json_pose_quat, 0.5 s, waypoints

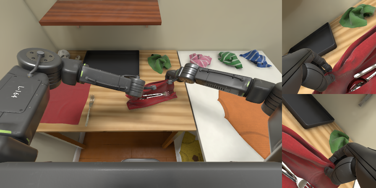R 558 -159 946, -2 6 -100, 96 26 0, 0, tips 14 43 100, 16 53 105, 3 49 104, -11 46 102, -24 48 91. L 502 19 946, 2 -8 -100, -97 -25 0, 0, tips 14 -39 101, 17 -50 106, 3 -44 103, -10 -42 102, -23 -43 92. Base. Head 0 57. Camera 124 -1 1503, 54 0 -84, 0 -100 0
{"right": {"position": [0.558, -0.159, 0.946], "rotation": [0.028, -0.607, -0.794, -0.019], "gripper": 0.000, "thumb": [0.014, 0.043, 0.100], "index": [0.016, 0.053, 0.105], "middle": [0.003, 0.049, 0.104], "ring": [-0.011, 0.046, 0.102], "little": [-0.024, 0.048, 0.091]}, "left": {"position": [0.502, 0.019, 0.946], "rotation": [0.024, 0.789, -0.613, 0.035], "gripper": 0.000, "thumb": [0.014, -0.039, 0.101], "index": [0.017, -0.050, 0.106], "middle": [0.003, -0.044, 0.103], "ring": [-0.010, -0.042, 0.102], "little": [-0.023, -0.043, 0.092]}, "base": [0.000, 0.000, 0.000], "head": [-0.001, 0.999]}

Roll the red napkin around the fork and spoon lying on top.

{"right": {"position": [0.554, -0.160, 0.950], "rotation": [0.029, -0.606, -0.794, -0.019], "thumb": [0.017, 0.063, 0.087], "index": [0.017, 0.032, 0.097], "middle": [0.004, 0.043, 0.101]}, "left": {"position": [0.497, 0.018, 0.950], "rotation": [0.024, 0.788, -0.615, 0.033], "thumb": [0.017, -0.064, 0.085], "index": [0.016, -0.027, 0.095], "middle": [0.003, -0.038, 0.100], "little": [-0.023, -0.044, 0.092]}}
